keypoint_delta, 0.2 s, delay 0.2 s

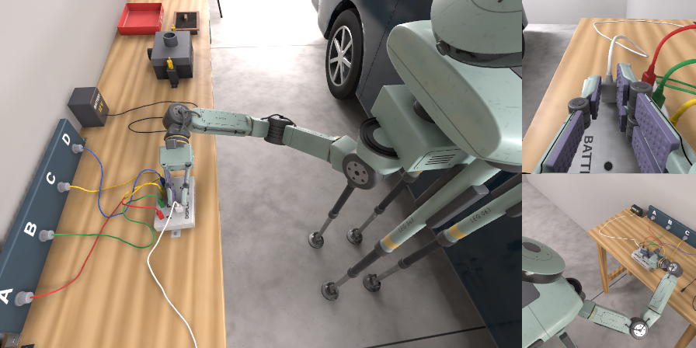R -191 590 333, 13 27 -95, -99 -1 -14, 16. Base. Camera 1532, 4 81 58, 100 -4 0

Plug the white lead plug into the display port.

R499500499511498501491498498 B500500500
